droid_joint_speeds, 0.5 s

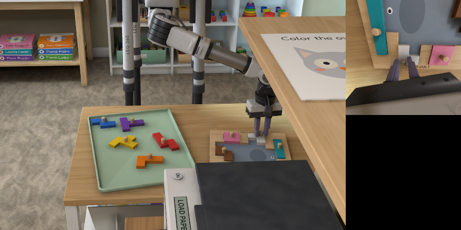R joints 2 103 -109 89 -75 72 71, 671 361 38, 0 0 -100, 20 -98 0, 22. Torso joints 573. Base. Camera 2071 99 903, -87 -2 -50, -3 100 1

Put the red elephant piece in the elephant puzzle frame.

[0.01, 0.04, 0.03, 0.01, 0.03, 0.03, -0.01, 0.75, 0.000, 0.000, 0.000, 0.000]
